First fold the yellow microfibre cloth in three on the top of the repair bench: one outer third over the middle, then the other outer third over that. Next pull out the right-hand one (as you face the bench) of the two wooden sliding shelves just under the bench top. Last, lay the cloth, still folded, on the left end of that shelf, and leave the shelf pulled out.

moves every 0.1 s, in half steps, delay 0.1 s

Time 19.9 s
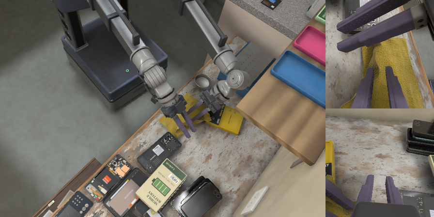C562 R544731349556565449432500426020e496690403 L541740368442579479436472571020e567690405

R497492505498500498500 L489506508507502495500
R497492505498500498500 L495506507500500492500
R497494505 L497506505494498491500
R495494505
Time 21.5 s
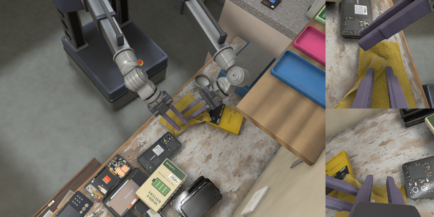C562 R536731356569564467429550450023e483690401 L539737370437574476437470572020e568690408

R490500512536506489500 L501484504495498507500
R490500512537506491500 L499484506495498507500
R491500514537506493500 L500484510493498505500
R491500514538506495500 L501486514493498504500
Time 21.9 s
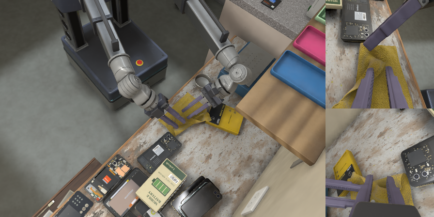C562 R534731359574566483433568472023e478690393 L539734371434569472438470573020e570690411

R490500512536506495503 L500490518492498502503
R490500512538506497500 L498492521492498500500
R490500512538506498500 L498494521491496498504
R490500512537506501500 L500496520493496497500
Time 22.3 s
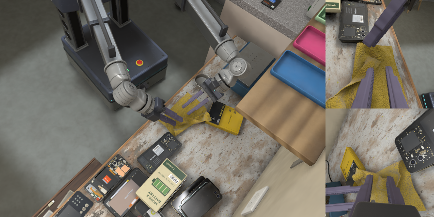C562 R532732361575566498434575495026e476690386 L539733374434567466437475573024e569690418

R488500513537506503500 L500498520493496495500
R488500513538504505500 L500500520493496495500
R490500512538504507500 L500500520495496495500
R490500512536506509500 L500500520495498495500
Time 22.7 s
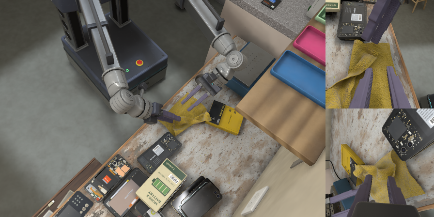C562 R530733363573567511432572515026e476690381 L539733378437568462434479572024e567690423

R488500513537506511500 L500500520493498493503
R486500511535506513500 L500500520493496493500
R486500511534506516503 L500500520495496495504
R488500513532508516500 L500500520495496495500
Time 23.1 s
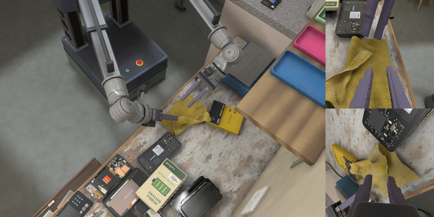C562 R527733366567568528427556539026e477690372 L539734382442569457431486571024e564690432

R488500513532508518500 L500500520495496493505
R486500511531508520500 L500500520495496493500
R486500511531510522500 L500500520495498493500
R486500511529510523500 L500500520495498493500
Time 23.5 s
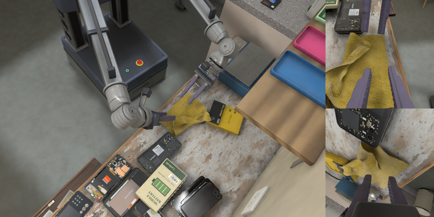C562 R524734368560570540424534555029e479690367 L539734386446570453429492570029e561690438

R486500513527510523500 L500500520495496495500
R484500511525512526500 L500500520495496495500
R484500511525512526503 L500500518496496493503
R489498508518510521500 L501500514497498495500
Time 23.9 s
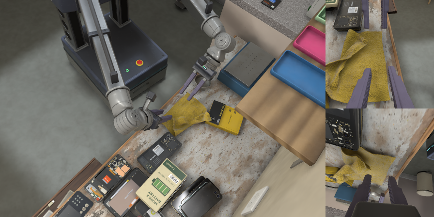C562 R521735370551571549425509565029e481690363 L539735390451571449427498568029e558690444

R493498505511506514500 L500498510497498496500
R495498505505502507500
hold
hold
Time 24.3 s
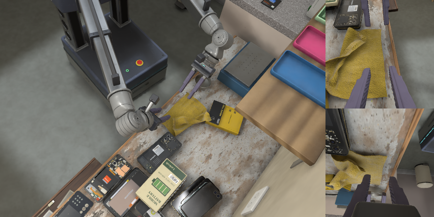C562 R520735371548571552426500568032e482690362 L539735391452571448426500568032e558690446

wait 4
L501496504
hold
hold
hold
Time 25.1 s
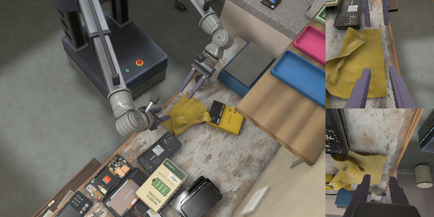C562 R520735371548571552426500568032e482690362 L539735392452571448426500568032e558690447

R500496500497502495500 L500496498495504495500
R500496502492502491500 L503494493488508490500
R500494502487502486500 L504492489483510485500
R500492502484502483500 L507490486478514480497
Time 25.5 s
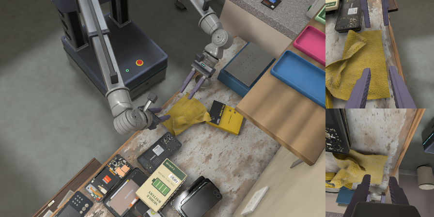C562 R520735371552570548427508568032e479690365 L540734390454570445430510571032e557690447

R500492500482504481500 L507490486477514478500
R500492502480504484500 L507490486477514476500
R500494502480504484500 L507490484477514476500
R500492502479504486500 L509490484479516476500
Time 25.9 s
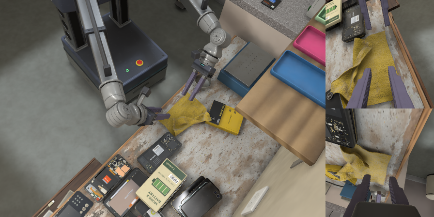C562 R520734371561569538431524568032e475690370 L541733387459568439440530574029e556690448

R500492500479504486500 L509490484479516476500
R500492500477504488500 L509490484481516475500
R500492500477504488500 L511490482481518475500
R498492500478504490500 L512490479481520475500
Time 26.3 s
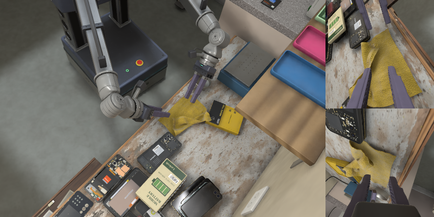C562 R520732371570568524436543564032e469690380 L543731383464565434459553574029e555690447

R498494500478504490500 L512492477483522477500
R500494500476506491497 L513492475486524478500
R500494500476506493500 L515494473486526482500
R500492500476506494500 L517494472489528484500
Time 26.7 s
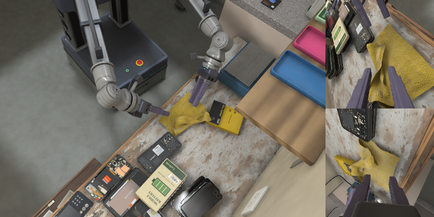C562 R520732370574566510442557557029e466690388 L546730377462563433482566573029e559690442

R500492498475506495500 L518494470489532488500
R500492498475506497500 L518496470492534491500
R503492495475508497500 L520498467495534493500
R505492493477512498500 L518498470495532493500
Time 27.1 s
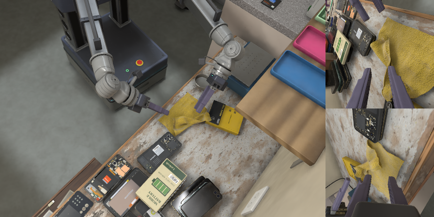C562 R520730369576564494446569548029e465690397 L550730370451563440505571570029e569690430

R505492495484512499500 L516498476495526495500
R504494497488508500500 L511498484497520496500
L506498491498512498500
R500496500
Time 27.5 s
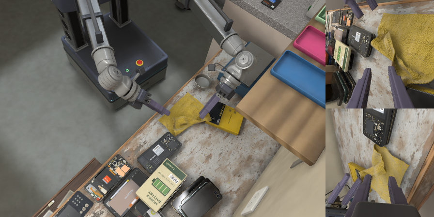C562 R521730368576563484449573545029e465690402 L553730366444563446517572567029e575690423

hold
hold
R504502501498506502500 L500500502500496498500
R509506502495510507500 L500504502501494494497
R513510504492514510500 L498508502500490490500
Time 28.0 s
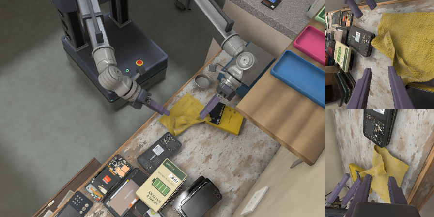C562 R521730368574564481449573546029e467690404 L553730366446564445517572567029e574690423

R515514501491518514500 L498512500502488487500
R517516503491520516500 L498518500506488487500
R516516501491520516500 L500520500508490488500
R516516499493520518500 L500522502513494491500
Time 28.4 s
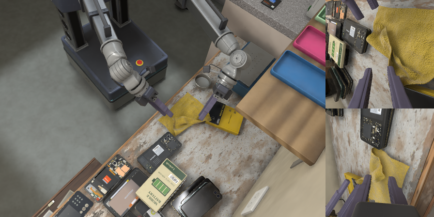C562 R525734368564570468448570548029e475690412 L553734366456569443518569570026e568690424

R518518498495518517500 L500524502517498493500
R519518494501510516500 L500522500517500495500
R516516491505504513500 L500516500513500495500
R511512492506502509500 L500510502509500496500
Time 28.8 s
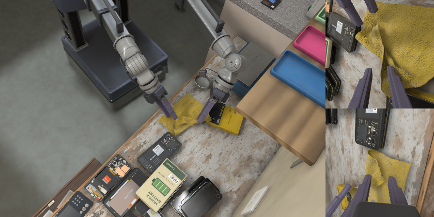C562 R528737367553575461445566552029e483690414 L553738366460576449520561577026e567690420

R507508496505500505500 L498506502508500498500
R506502499505500503500
hold
R500496502500500500500
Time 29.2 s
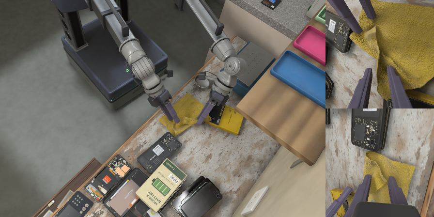C562 R530740366549579464443561555029e487690411 L553740366461580454520556580026e566690418

R498496502
L500498502
hold
R500496500500500500471 L500496502500500500474
hold
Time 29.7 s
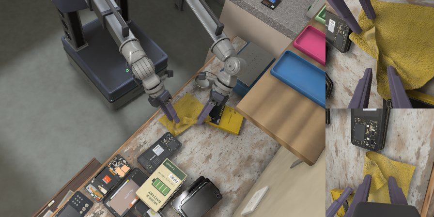C562 R530740366549579463443561555029e487690411 L553740366461580454520556580026e566690418

hold
hold
hold
hold
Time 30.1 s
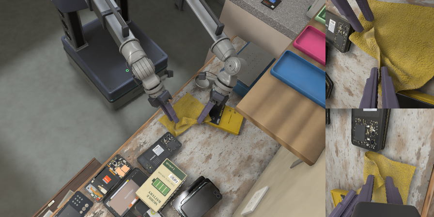C562 R530740366549579463443561555010e487690411 L553740366461580454520556580002e566690418

hold
hold
hold
R495492507497498496508 L500492502496494501500
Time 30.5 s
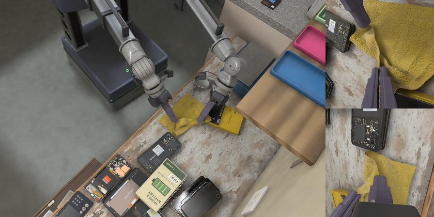C562 R530740366549579463443561555000e487690411 L553740366461580454520556580002e566690418

R490486510496498493516 L500488502492488502500
R482478514495494487500 L499484506490482500500
R478472514496490482521 L501482506488478500500
R478470513498488480500 L501480506486474501500
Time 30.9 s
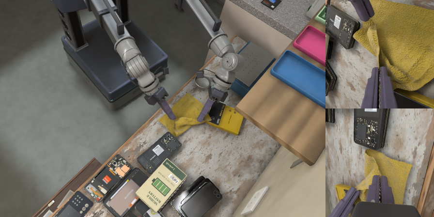C562 R527736368558573464446567550010e479690413 L553738367467576444510562578002e563690424

R482472510500486482514 L502480508488472500500
R483472505500482482500 L502482508488472500500
R483472505501482484500 L502482508490472500500
R487476505501486485500 L501484506492476500500
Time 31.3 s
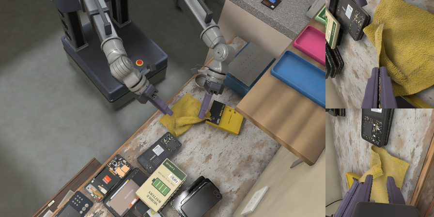C562 R523731369571565471450574545024e469690411 L553735368479571432495568573001e556690433

R491480504502490489500 L501488506494484501500
R494488501501494494500 L501492504496492501500
hold
hold
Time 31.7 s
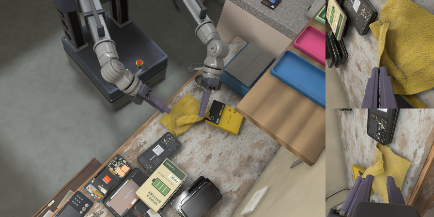C562 R522729370575561475452577543024e466690409 L554733368484569429489570570001e553690436

hold
hold
hold
hold
